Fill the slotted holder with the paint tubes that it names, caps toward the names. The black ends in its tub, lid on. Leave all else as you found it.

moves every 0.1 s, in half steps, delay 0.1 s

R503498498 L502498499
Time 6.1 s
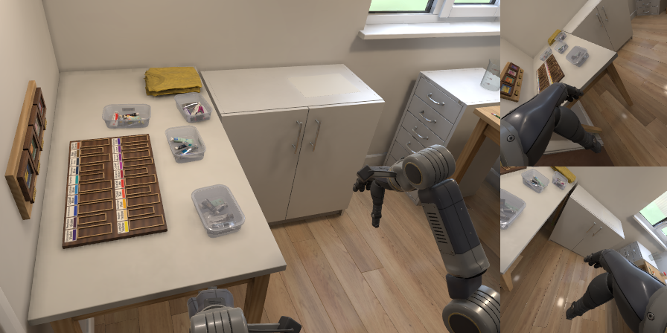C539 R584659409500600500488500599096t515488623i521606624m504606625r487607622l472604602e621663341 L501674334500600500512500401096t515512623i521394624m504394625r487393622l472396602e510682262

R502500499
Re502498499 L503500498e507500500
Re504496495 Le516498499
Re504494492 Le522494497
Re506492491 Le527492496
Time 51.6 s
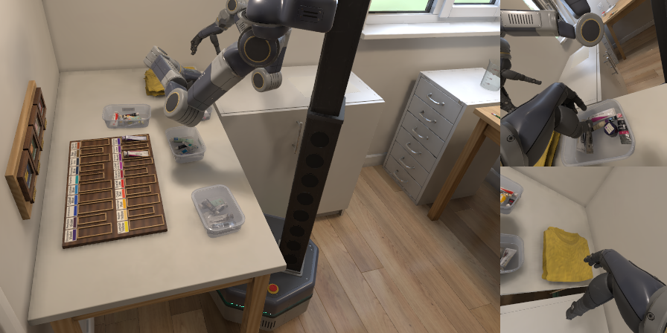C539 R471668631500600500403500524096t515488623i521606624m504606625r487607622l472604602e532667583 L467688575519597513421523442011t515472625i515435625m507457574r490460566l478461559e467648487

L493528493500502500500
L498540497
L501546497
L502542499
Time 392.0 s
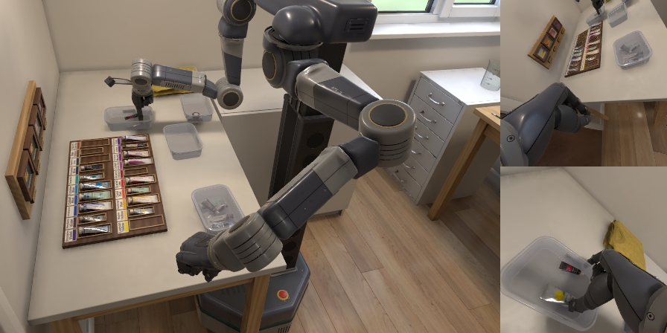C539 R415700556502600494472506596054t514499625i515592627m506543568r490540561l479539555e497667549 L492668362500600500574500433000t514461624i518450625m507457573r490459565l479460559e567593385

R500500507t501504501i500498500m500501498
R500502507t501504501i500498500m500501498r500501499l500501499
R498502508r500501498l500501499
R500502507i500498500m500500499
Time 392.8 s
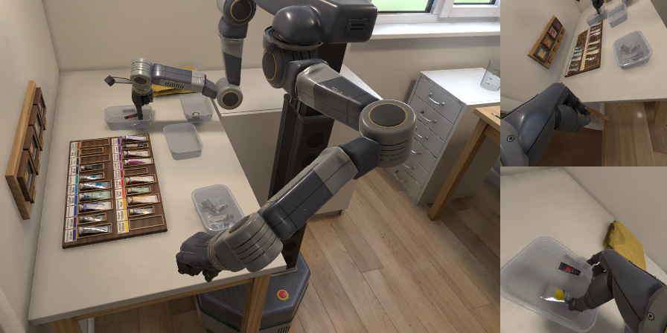C539 R415699557502600494472507596051t515501626i515588627m506544565r490542558l478541553e497667549 L492668362500600500574500433000t514461624i518450625m507457573r490459565l479460559e567593385

R500468507t500503500
R501452504t500502500i500498500
R499464503t500495499i500507499m500499509r501498508l501498506
hold
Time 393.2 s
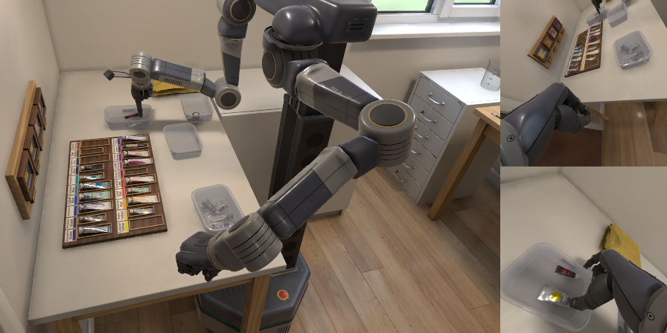C539 R415692558501600494472506596046t515505626i515587627m506544565r490542558l478541553e494667549 L492668362500600500574500433000t514461624i518450625m507457573r490459565l479460559e567593385

Rr500499506
Rm500500503r500500502l500500502
hold
Rm500500501r500500501l500500501
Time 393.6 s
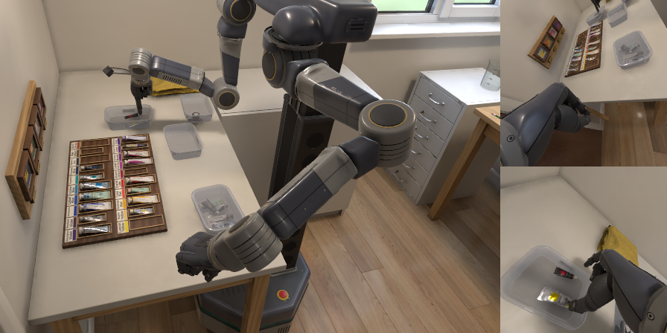C539 R415692558501600494472506596054t515500625i515594626m506543574r490540566l479539560e494667549 L492668362500600500574500433000t514461624i518450625m507457573r490459565l479460559e567593385

hold
Li500497500
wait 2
Li500498500
R503498501t500503500i500497500
R505490497500496500500t500511500i500489500
R508482487499490498500i500489500
R514482474497478499500t500510500i500489500
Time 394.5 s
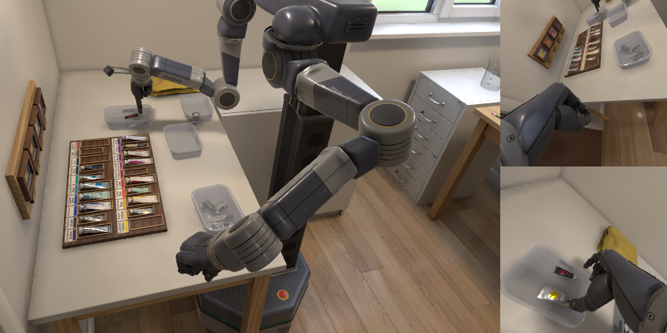C539 R416690557502600494468506595041t515508625i515585626m506543574r490540566l479539560e494667549 L492668362500600500574500433000t514461624i518450625m507457573r490459565l479460559e567593385

R520484465497470499500t500510500i500489500
R519490470497476499500t500510500i500489500
R511496481497484499500t500509500i500489500
Rt500509500i500494500 Lr500500499
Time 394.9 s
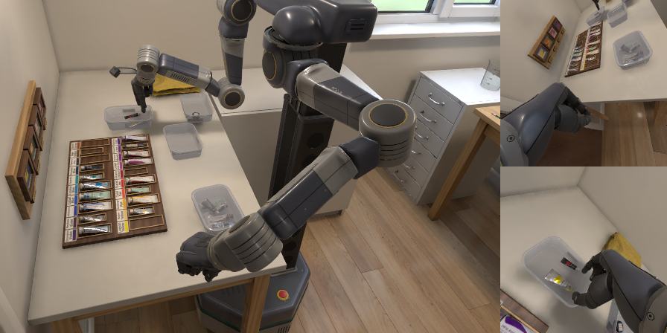C539 R419687551503600493453508588026t515518625i515574626m506543574r490540566l479539560e498667550 L493668362500600500574500433000t514461624i518450625m507457573r490459565l479460559e567593385

R500502500500498500500t500500499i500496499
Rt501505498i501491498m500500497r500500498l500500498
Rt500501500i500498500m500501500r499500500l501500500
Rt500506500i500496500m500500499r500500499l500500499
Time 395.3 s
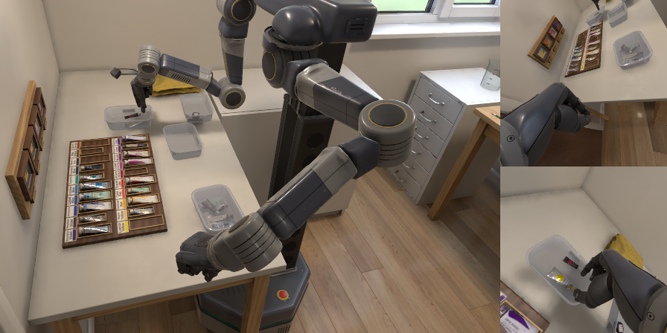C539 R419688550504600493451508587015t515524624i516565625m506543573r490540565l479539559e499667550 L492668362500600500574500433000t514461624i518450625m507457573r490459564l479460559e567593385

Rt500506499i500497499m500500497r500500497l501500498
Rt500501500i499503500m500500501r500500501l500500501
Rt500498501
Rr500500502l500500502
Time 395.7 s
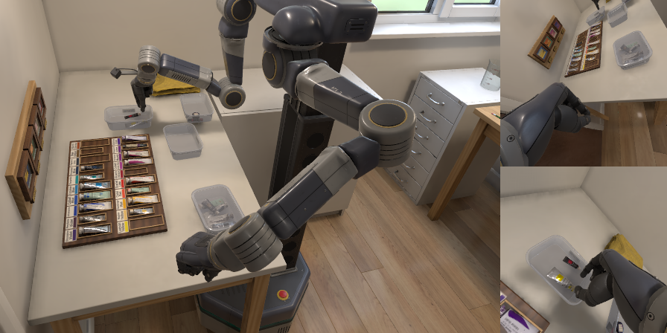C539 R419688550504600493451508587014t515527624i515567625m507543573r490540566l479539559e499667550 L492668362500600500574500433000t514461624i518450625m507457573r490459564l479460559e567593385

hold
hold
hold
hold
hold
Li499499500
hold
hold
hold
hold
hold
hold
hold
Li500498500
hold
hold
hold
hold
hold
Li500498500
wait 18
Li500498500
hold
hold
hold
hold
hold
hold
hold
hold
R501502502497506499500t500502499i500499500
R501506502493512497500t500505499i500498500
R501518502492516496500t501509498i501494499m500500498r500500498l500500498
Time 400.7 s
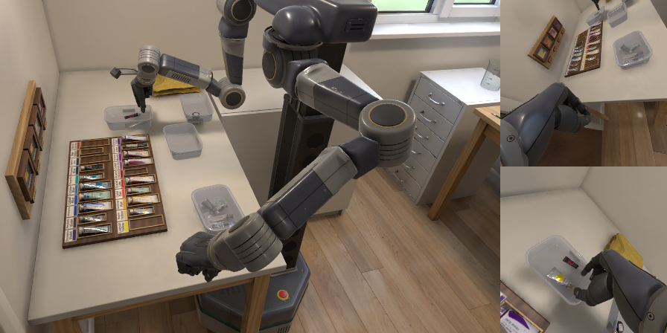C539 R419688550504600491454509588014t515526624i515568625m507544574r490540566l479539560e498667550 L492668362500600500574500433000t514461624i518450625m507457573r490459564l479460559e567593385

R501528502489520495500t500501500i500499500m499500500r500501500l501500500
R503540501493514497500t500504499i500495499m500500499r500500499l500500499
R501546502497506499500t499496501i499502501m500500501r500500501l500500501
R501542502
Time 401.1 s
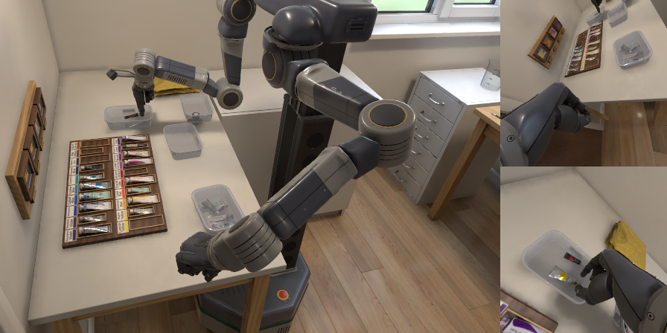C539 R419695549506599486465515592007t515532623i515564625m506544573r490540565l479539559e498667550 L492668362500600500574500433000t514461624i518450625m507457573r490459564l479460559e567593385

R501532502t500496501
R503522501
R501512502
hold
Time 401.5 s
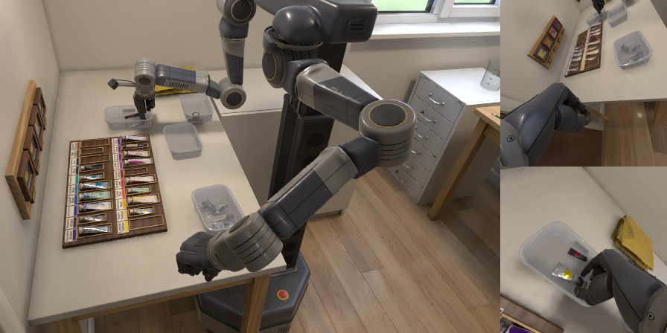C539 R419701549505599485465516592012t515528624i515566626m506544574r490540566l478539560e500667551 L492668362500600500574500433000t514461624i518450625m507457573r490459564l479460559e567593385

hold
Rt500505500i501496500
Ri501495500
Rt500505500i501495500
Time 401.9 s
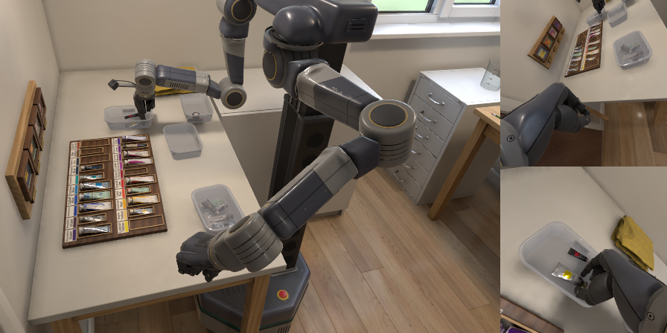C539 R419701549505599486465515592009t515530624i515564626m506544574r490540566l478539560e500667551 L492668362500600500574500433000t514461624i518450625m507457573r490459564l479460559e567593385

Rt500501500i500499500
Rt500505498i500495498m500500499r500500499l501500499
Rt501510497i501491497m500500497r500500497l501500497
hold
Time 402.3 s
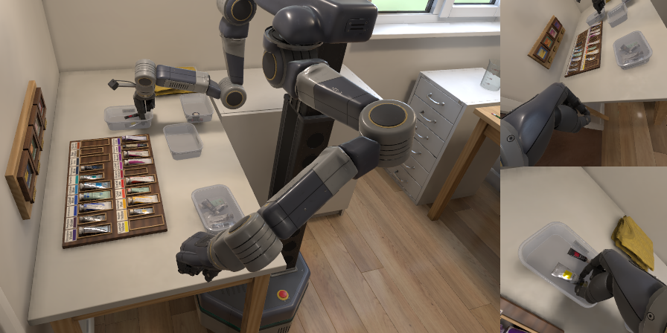C539 R419702549505599486465515592007t515531624i515562625m506544573r490540565l479539559e500667551 L492668362500600500574500433000t514461624i518450625m507457573r490459564l479460559e567593385

Rm500500497r500500497l501500497
Rm500500497r500500497l501500497
Rm500500497
Rm500500497r500500497l500500498
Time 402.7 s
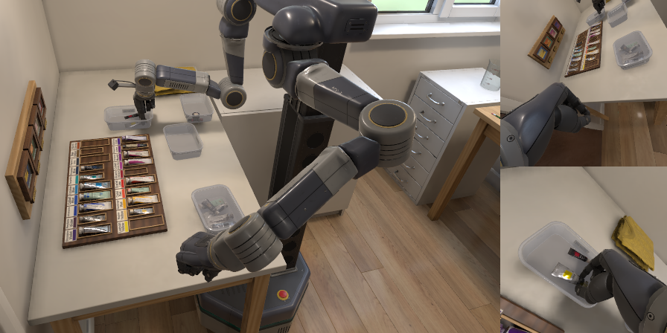C539 R419702549505599486465515592006t515532624i515561625m507544569r490540561l479539555e500667551 L492668362500600500574500433000t514461624i518450625m507457573r490459564l479460559e567593385

Rm500500497r500500497l500500498
hold
R503490501m500500497r500501498l500501498
R503476501
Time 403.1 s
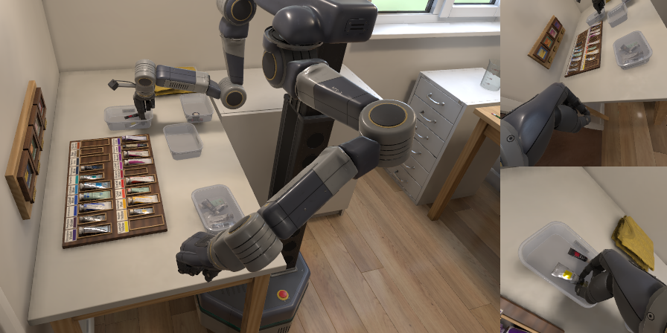C539 R419702549505599485465515592006t515532624i515561625m507544566r490540559l479539553e500667551 L492668362500600500574500433000t514461624i518450625m507457573r490459564l479460559e567593385

R501450502
R501428502m500501498r499501499l500501499
R501424494500494500500
R505434482500484500500
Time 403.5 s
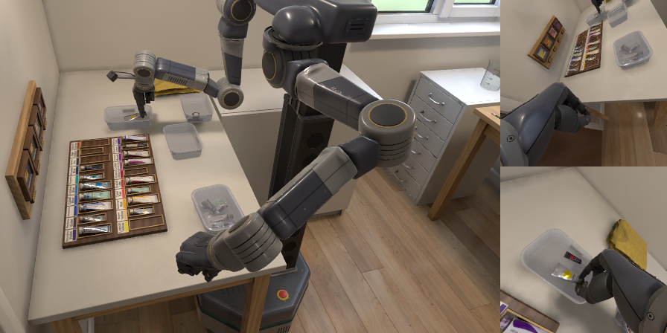C539 R419689549505599485464516592007t515532624i515562625m507545564r490541557l479541551e495667549 L492668362500600500574500433000t514461624i518450625m507457573r490459564l479460559e567593385

R509458456500468500500r500501499l500501500
R514482428502450499500
R518496408502436499500
R518500401502430499500
